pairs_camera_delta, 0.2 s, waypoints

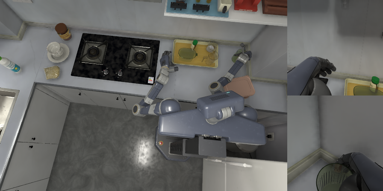R 837 -358 1480, -4 -25 97, 98 -21 -1, 85, tips 15 -4 124, 21 95 125, 4 96 125, -13 95 122, -27 95 107. L 215 -280 1304, 57 -28 77, 37 93 7, 85, tips 15 3 124, 21 -96 125, 4 -97 125, -12 -98 122, -27 -96 107. Base. Camera 1422, -3 -30 -95

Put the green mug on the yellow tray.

R: position x=+0 y=+0 z=-1 grip=-17 thumb thumb_x=+1 thumb_y=+19 thumb_z=+2 index index_x=+0 index_y=-3 index_z=+2 middle middle_x=+0 middle_y=+0 middle_z=+1 ring ring_x=+0 ring_y=+0 ring_z=+0 little little_x=+0 little_y=+0 little_z=+1 | L: position x=+0 y=+0 z=+0 grip=-1 thumb thumb_x=+0 thumb_y=+0 thumb_z=+0 index index_x=+0 index_y=+0 index_z=+1 middle middle_x=+0 middle_y=-1 middle_z=+0 ring ring_x=+0 ring_y=+0 ring_z=+0 little little_x=+0 little_y=-1 little_z=-1 | base forward=+0 left=+0 turn_left=+0.0
